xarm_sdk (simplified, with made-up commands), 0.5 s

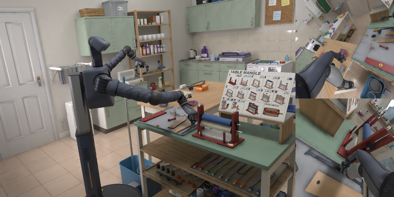R 667 -165 51, 0 0 -100, 50 -86 0, 0, tips 16 41 124, 24 51 126, 6 50 125, -10 40 66, -21 39 60. L 411 345 388, 0 1 -100, -100 0 0, 75, tips 15 -2 125, 24 -92 125, 6 -92 126, -10 -40 66, -21 -40 59. Base. Camera 71 -1708 701, 17 95 -26, 98 -20 -8
right.set_servo_cartesian([666.5, -165.0, 51.0, -180.0, 0.2, 30.2])
right.set_gripper_position(0)
right.move_thumb(15.5, 41.2, 124.1)
right.move_index(24.3, 51.2, 125.7)
right.move_middle(6.3, 50.4, 125.3)
right.move_ring(-10.0, 40.2, 65.5)
right.move_little(-21.0, 39.3, 59.8)
left.set_servo_cartesian([410.7, 345.1, 387.9, 180.0, 0.4, -90.1])
left.set_gripper_position(666)
left.move_thumb(15.4, -1.8, 124.6)
left.move_index(23.8, -91.9, 125.3)
left.move_middle(6.2, -92.1, 125.6)
left.move_ring(-10.0, -40.2, 66.3)
left.move_little(-21.0, -39.6, 59.4)
base.move(0.0, 0.0, 0.0)

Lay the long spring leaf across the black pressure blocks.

right.set_servo_cartesian([663.7, -163.5, 42.7, -180.0, 0.2, 30.2])
right.set_gripper_position(167)
right.move_thumb(14.5, 30.2, 124.2)
right.move_index(24.2, 64.1, 125.7)
right.move_middle(6.3, 64.2, 125.3)
right.move_ring(-10.0, 40.2, 65.8)
right.move_little(-20.8, 39.4, 60.1)
left.set_servo_cartesian([410.8, 345.1, 387.8, 180.0, 0.4, -90.1])
left.set_gripper_position(667)
left.move_thumb(15.4, -1.7, 124.6)
left.move_index(23.8, -91.9, 125.2)
left.move_middle(6.2, -92.2, 125.6)
left.move_ring(-10.0, -40.3, 66.0)
left.move_little(-21.4, -39.5, 58.7)
